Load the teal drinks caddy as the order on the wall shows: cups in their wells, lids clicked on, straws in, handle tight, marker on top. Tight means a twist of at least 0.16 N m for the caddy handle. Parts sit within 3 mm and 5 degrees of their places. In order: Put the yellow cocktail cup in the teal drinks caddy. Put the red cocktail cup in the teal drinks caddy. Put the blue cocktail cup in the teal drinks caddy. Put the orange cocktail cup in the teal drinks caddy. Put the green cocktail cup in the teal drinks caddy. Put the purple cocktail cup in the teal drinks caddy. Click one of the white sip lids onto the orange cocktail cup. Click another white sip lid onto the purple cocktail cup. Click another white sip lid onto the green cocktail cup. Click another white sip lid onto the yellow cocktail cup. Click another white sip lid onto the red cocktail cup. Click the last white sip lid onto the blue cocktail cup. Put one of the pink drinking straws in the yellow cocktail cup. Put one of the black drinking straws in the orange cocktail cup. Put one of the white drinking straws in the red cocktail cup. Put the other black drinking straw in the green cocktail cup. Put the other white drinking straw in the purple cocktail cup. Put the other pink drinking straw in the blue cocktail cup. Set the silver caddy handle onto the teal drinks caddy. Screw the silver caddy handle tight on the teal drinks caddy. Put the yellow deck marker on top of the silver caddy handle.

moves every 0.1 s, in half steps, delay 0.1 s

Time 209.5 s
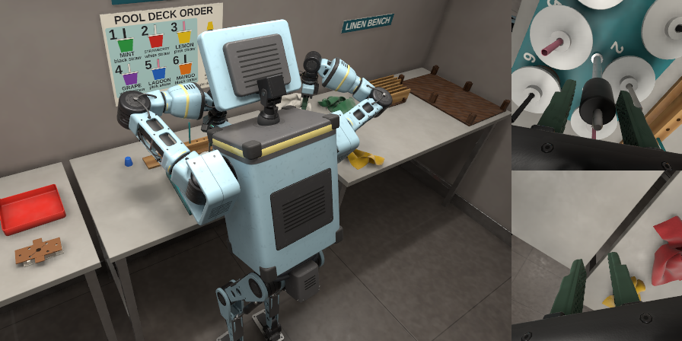C539 R569706609500600500512500599026e638679587 L478724551500600500418500557046e415659507

L500498500498394501500
L500500500500396500500e514470496
L500500500500396500500
L500500500500396500500
L500500500500396500500
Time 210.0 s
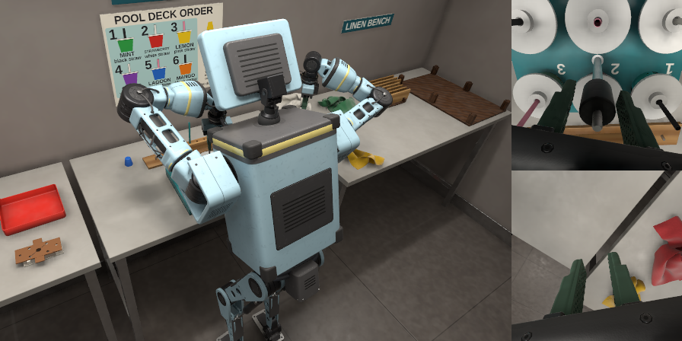C539 R569706609500600500512500599026e638679587 L478724551500600500407500463046e418652506

L500498500500406500500e515470493
L500500500500424500500
L500500500500452500500
L500498500500480500500
hold
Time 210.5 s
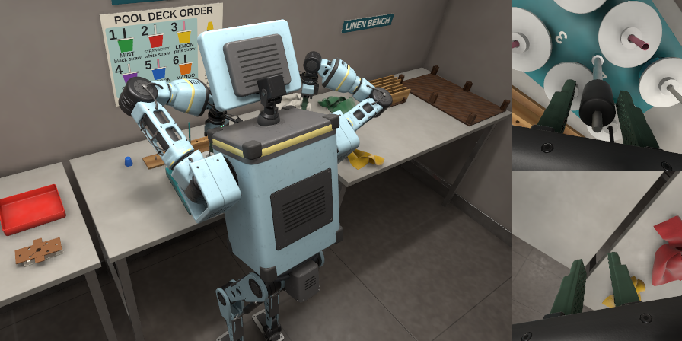C539 R569706609500600500512500599026e638679587 L478724551500600501458500409046e421646505

hold
L500500500500500500473
hold
hold
hold
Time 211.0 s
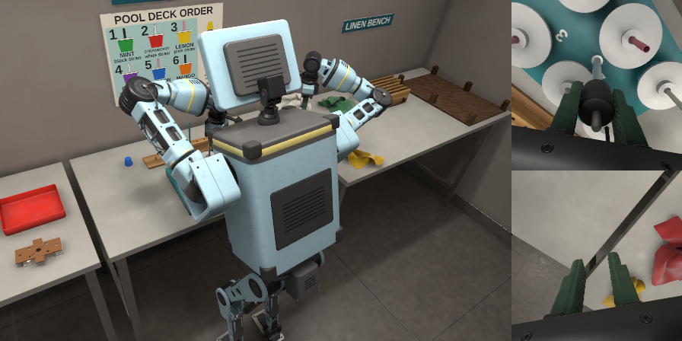C539 R569706609500600500512500599026e638679587 L478724551500600500460500408031e421645505

L500500500500514500500
L500500500500538500500
L500500500500564500500
L500500500500588500500
L501500502500600500500
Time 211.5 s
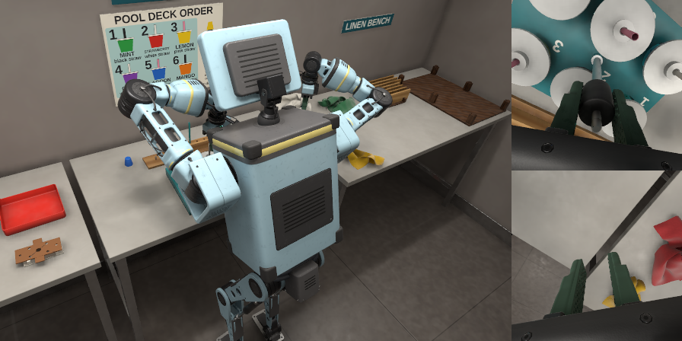C539 R569706609500600500512500599026e638679587 L478724551500600500431500428031e420648505

L501500502500606500500e490526506
L501500502502606499500
L501500502502606499500
L501500502502608499500e490526503
L501500502502608499500
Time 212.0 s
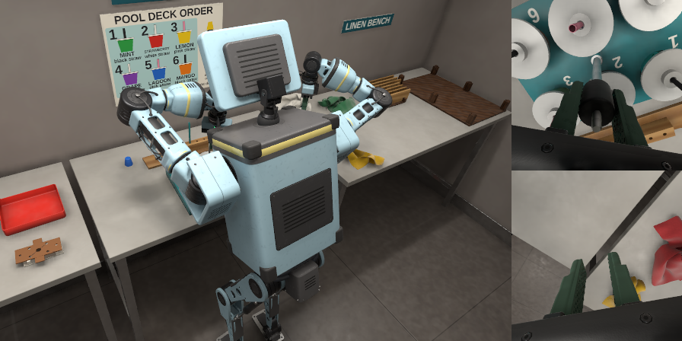C539 R569706609500600500512500599026e638679587 L478724551500600500402500519031e417656507

L501500502502606499500
L501500502502606499500e492522502
L503500501502606499500
L503500501502606499500
L503500501502608499500e495522503
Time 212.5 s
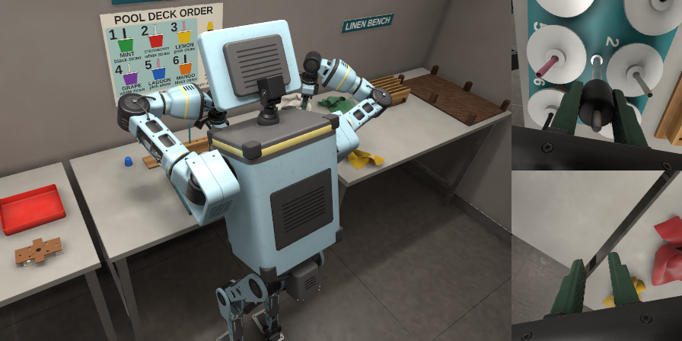C539 R569706609500600500512500599026e638679587 L478724551500600500463500593031e415662508

L503500501502608499500
L503500501502606499500
L503500501502606499500e497516502
L503500501502606499500
L503500501502606499500
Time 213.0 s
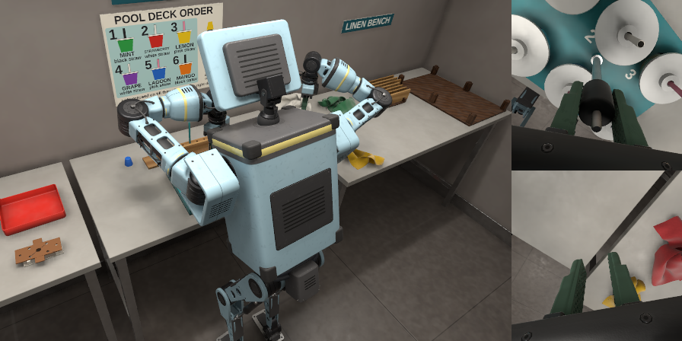C539 R569706609500600500512500599026e638679587 L478724551499600500558501581031e414667509

L503500501502608499500
L503500501502608499500e498514501
L503500501502598499500
L503500501502580499500
L503500501500552500500
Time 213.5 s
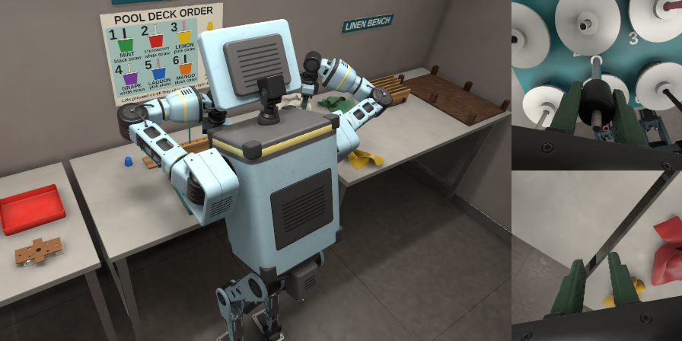C539 R569706609500600500512500599026e638679587 L478724551499600500600501501032e413672510

L503500501499524498500
hold
hold
R493494504 L502500499502502499515
R481490511 L502498499
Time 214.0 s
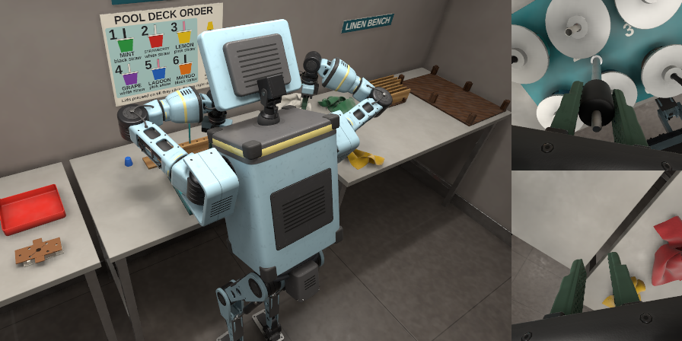C539 R569706609500600500512500599026e638679587 L478724551499600500599501485032e413673510

R460506527 L500486500
R439530539 L497468499
R425548546500502500500e444482543 L495440499499498498500
R421558548500502500530e440482543 L489418493500492500500
R421562548 L467420476498480501500
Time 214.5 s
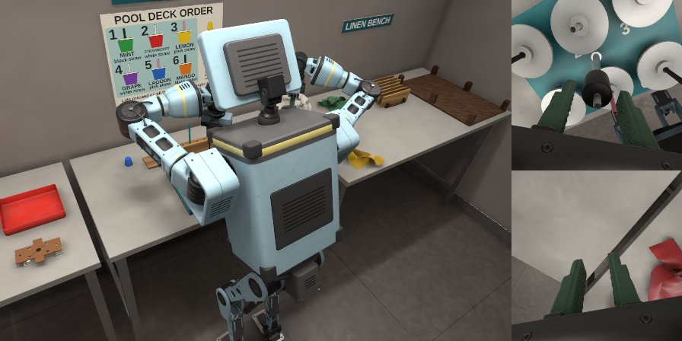C539 R554712618500600499513501599027e628675595 L477714551500600500599500485046e413669509

R421566548503502501500 L446436458498470501500e464468440
R421564548 L435454451500464500500e459470424
R423568547 L433472447500462500500
R424570548 L432484445500460500500
R426574547500502500500 L431490448497460499500
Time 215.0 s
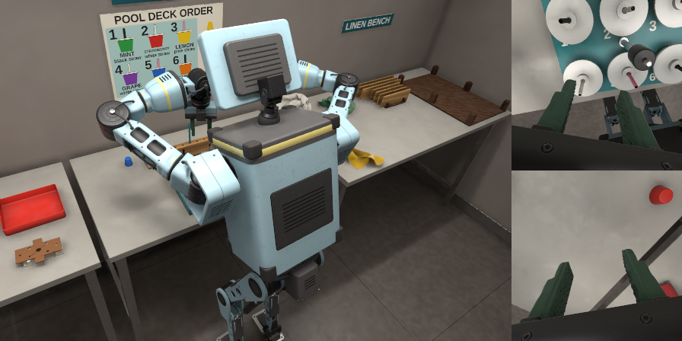C539 R533730631500600500514500599056e608675605 L462700539500600501599500516046e405661493

R427570546 L431492448497460499500
R428572543 L431496448500462500500e471506413
R433572540e419528514 L433500447500462500500e477508411
R442570535e425528508 L433500447498460501500e480514414
R460554527e445522503 L433498447498460501500e486516415
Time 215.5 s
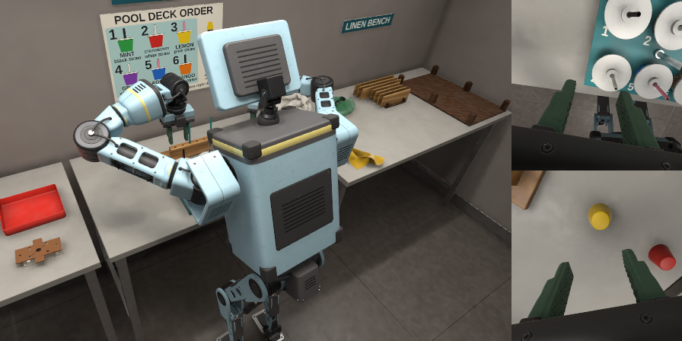C539 R514749643501600499515501599056e585682612 L444699524501600500586499551046e396664469

R481540514 L433502447498462501500e490520415
R494518506 L433502447500462500500
R498506501 L434502449500462500500
L431504448498460501500
L431506448498460501500
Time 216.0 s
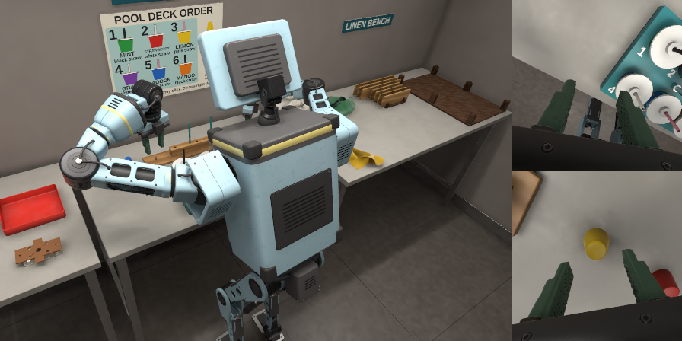C539 R510756646500600500515500599056e577686612 L425700510501600500562499579046e394669446

L431506448499462503500
L433508447501462502500
L434512449500462500500
L438518451498464501500
L453522465498474501500
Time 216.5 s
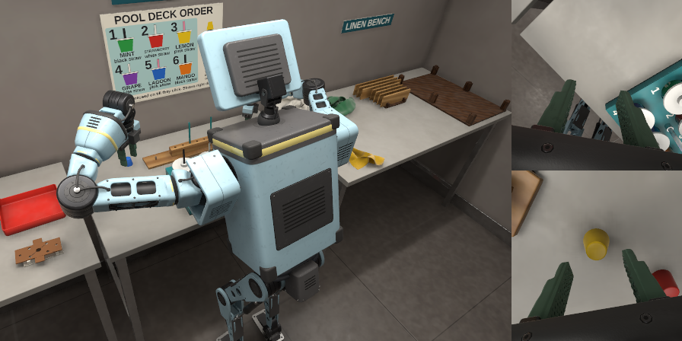C539 R510756646500600500515500599056e577686612 L407702495501600500529500596046e398677427

L471522480500484500500
L488514491
hold
hold
R494512501
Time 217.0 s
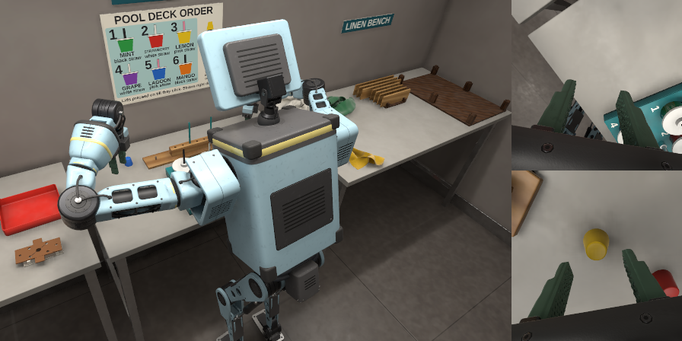C539 R510756646500600500515500599056e577686612 L401706491501600500519500598046e400680420

R488526503
R489540502
R497548502
R500544500
R500532500
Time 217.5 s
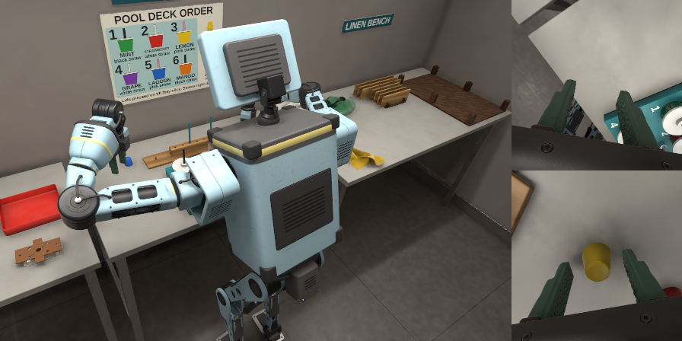C539 R508765646500600500515500599056e574690612 L401706491500600500519500598046e400680420

R500516500
hold
hold
R500500500500502500465
hold
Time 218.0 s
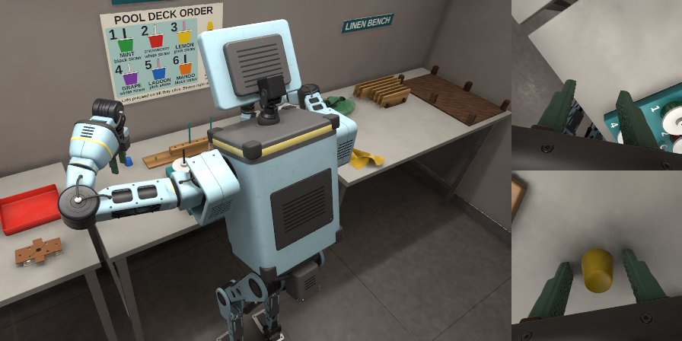C539 R508768646500600500516500599056e574693611 L402706491500600500519500598046e400680420

hold
hold
hold
hold
R500498500
R500486500
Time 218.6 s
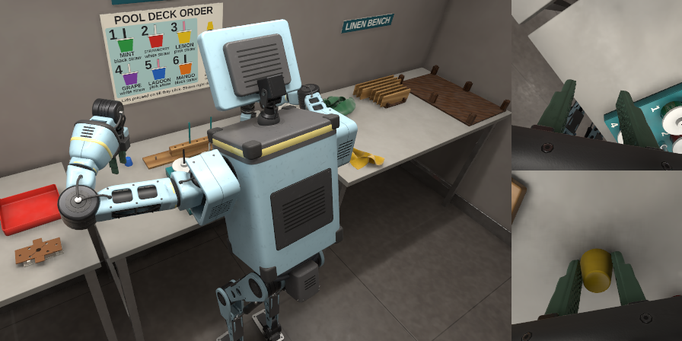C539 R508768646500600500516500599033e574693611 L402706491500600500519500598046e400680420

R500470496
R493446476
R485426455e515456502
R479420438500498500500e510450501
R476426426
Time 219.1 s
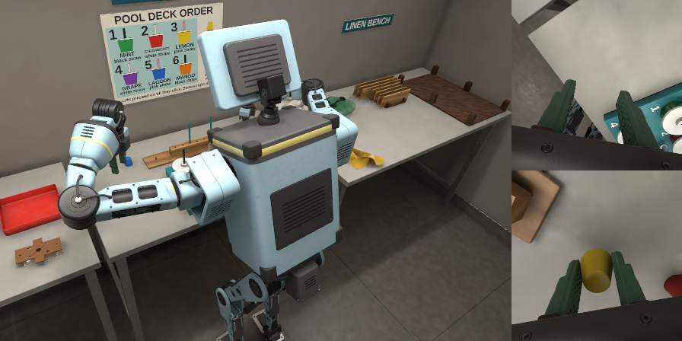C539 R506755639500600500516500599033e576687612 L402706491500600500519500598046e400680420

R472430419
R472436414
R471436413
R471440410498500501500e481464495
R471442410e480460494
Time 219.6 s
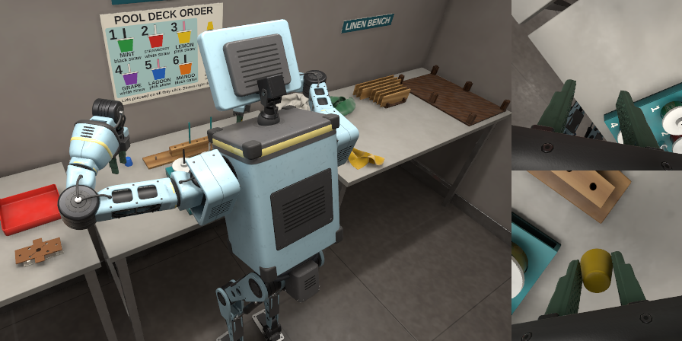C539 R499737616500600500515500599033e576677611 L402706491500600500519500598046e400680420

R471444410
R471444410
R470442408
R470442408498498501500
R470442408
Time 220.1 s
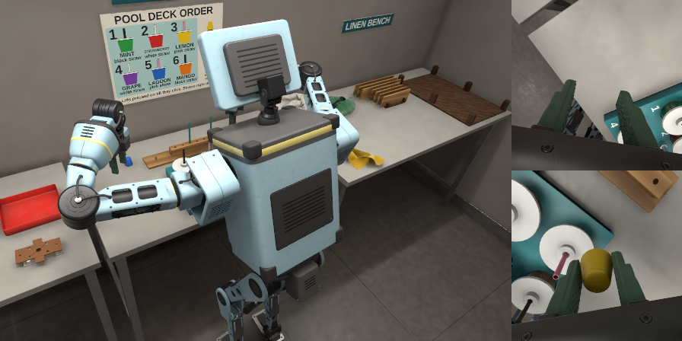C539 R492721592500600500515500599033e568667609 L402706491500600500519500598046e400680420

R470444408e449458477
R470446408e448454473
R470446408e444456469
R470448408e443460464
R472456412e447462462
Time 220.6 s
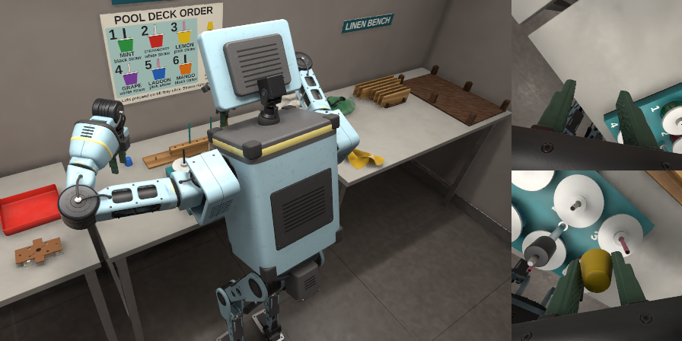C539 R484706566500600500514500599033e554656602 L402706491500600500519500598046e400680420

R475466417
R483486440
R488500465498498501500
R494506487
hold
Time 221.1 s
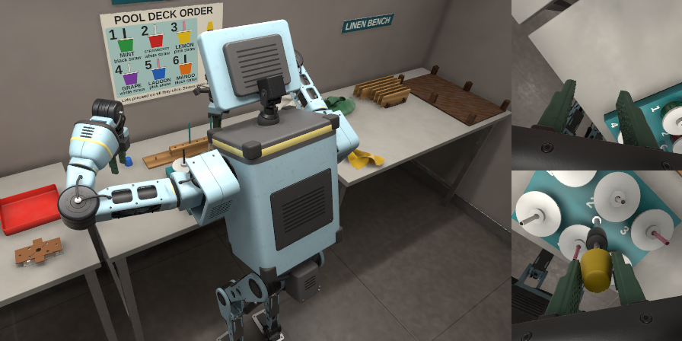C539 R479702550500600500514500599033e543650594 L402706491500600500519500598046e400680420

hold
hold
R500516500
R501532502
R501536502
R501532502
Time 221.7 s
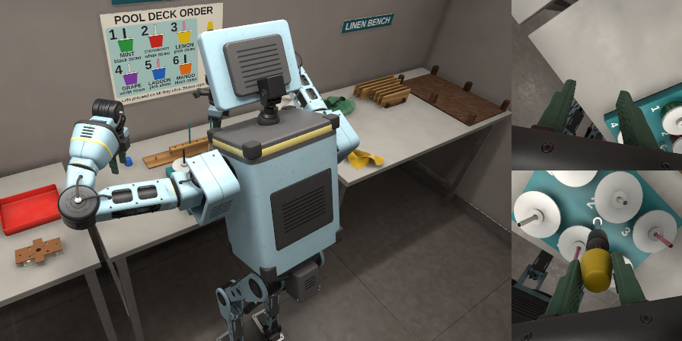C539 R479705550500600500514500599033e542652595 L402706491500600500519500598046e400680420

R500530500
R500526500
R500526500
R500526500
R500516500
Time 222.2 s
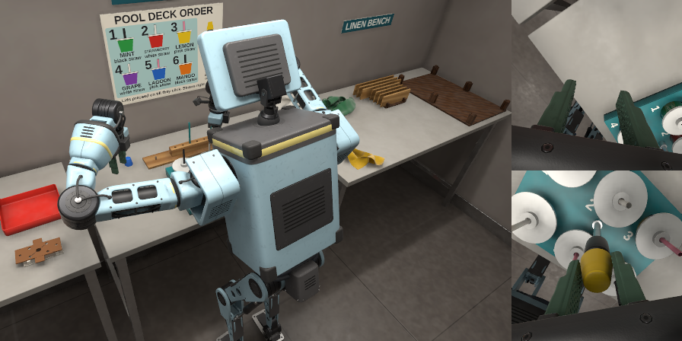C539 R479713551500600500514500599033e541656597 L402706491500600500519500598046e400680420

hold
hold
R502504499500500500519
hold
hold
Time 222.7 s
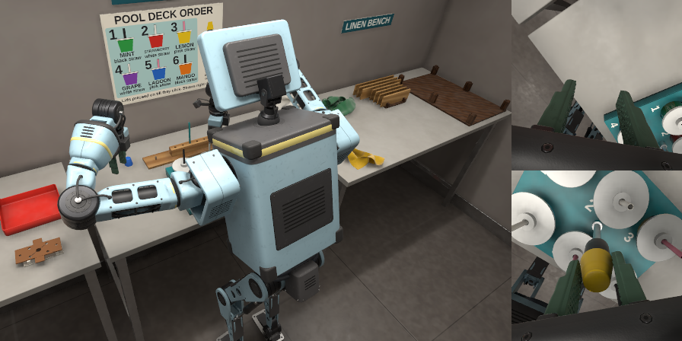C539 R479715551500600500514500599041e541656597 L402706491500600500519500598046e400680420

hold
R498490501
R498478501e501484495
R505456504e512472493
R513432511
